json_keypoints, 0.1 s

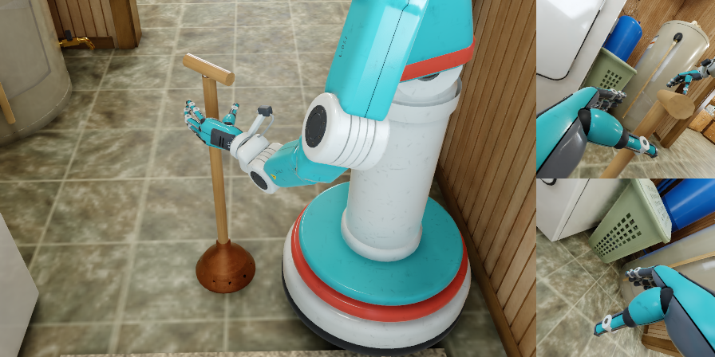R 474 -259 581, 0 0 -100, 100 0 0, 63, tips 10 -8 81, 14 69 82, 3 70 83, -8 70 80, -19 69 68. L 325 -1 488, 13 -99 4, -98 -14 -14, 63, tips 10 8 81, 14 -69 82, 3 -70 83, -8 -70 80, -19 -69 68. Camera 254 739 986, -2 -75 -67, -100 3 0
{"right": {"points": [474.0, -259.0, 701.5, 432.0, -259.0, 581.6, 515.4, -259.0, 581.4], "thumb": [9.8, -7.6, 81.3], "index": [13.9, 69.4, 82.1], "middle": [2.6, 69.8, 82.7], "ring": [-8.3, 70.1, 80.3], "little": [-18.6, 68.6, 67.6]}, "left": {"points": [308.8, 117.6, 482.5, 283.6, -7.0, 482.0, 365.4, 4.4, 493.4], "thumb": [9.9, 7.6, 81.3], "index": [13.9, -69.4, 82.1], "middle": [2.7, -69.7, 82.7], "ring": [-8.3, -70.2, 80.2], "little": [-18.6, -68.6, 67.6]}}

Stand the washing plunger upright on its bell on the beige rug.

{"right": {"points": [473.9, -258.9, 701.4, 432.1, -259.0, 581.5, 515.5, -259.0, 581.4]}, "left": {"points": [309.5, 112.0, 482.2, 284.3, -12.5, 481.5, 366.2, -1.2, 493.0], "thumb": [9.9, 4.6, 81.8], "index": [13.9, -66.4, 82.6], "middle": [2.7, -66.2, 82.7], "ring": [-8.3, -66.7, 80.2], "little": [-18.6, -66.2, 69.1]}}
